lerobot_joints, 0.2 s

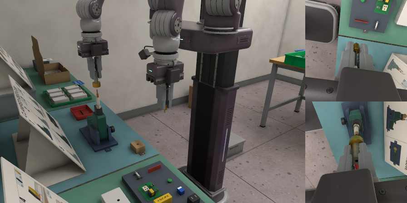R joints -25 45 15 82 0 38 -65, 479 3 292, 0 0 -100, 100 0 0, 13. L joints 19 25 35 102 1 18 69, 383 300 267, 0 -1 -100, 100 0 0, 11. Torso joints 874. Base. Camera 758 818 553, -50 -77 -40, -84 54 0
{"right_j1.pos": -24.7, "right_j2.pos": 44.5, "right_j3.pos": 15.5, "right_j4.pos": 82.3, "right_j5.pos": 0.0, "right_j6.pos": 37.9, "right_j7.pos": -65.4, "right_grip.pos": 14, "left_j1.pos": 19.3, "left_j2.pos": 25.4, "left_j3.pos": 35.3, "left_j4.pos": 101.6, "left_j5.pos": 1.3, "left_j6.pos": 17.7, "left_j7.pos": 69.5, "left_grip.pos": 11, "t1.pos": 873.9, "forward.pos": 0.0, "left.pos": 0.0, "turn_left.pos": 0.0}

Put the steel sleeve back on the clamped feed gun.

{"right_j1.pos": -24.7, "right_j2.pos": 47.0, "right_j3.pos": 16.4, "right_j4.pos": 81.2, "right_j5.pos": -0.2, "right_j6.pos": 35.2, "right_j7.pos": -65.1, "right_grip.pos": 0, "left_j1.pos": 19.3, "left_j2.pos": 25.3, "left_j3.pos": 35.3, "left_j4.pos": 101.7, "left_j5.pos": 1.3, "left_j6.pos": 17.7, "left_j7.pos": 69.5, "left_grip.pos": 0, "t1.pos": 873.9, "forward.pos": 0.0, "left.pos": 0.1, "turn_left.pos": 0.0}
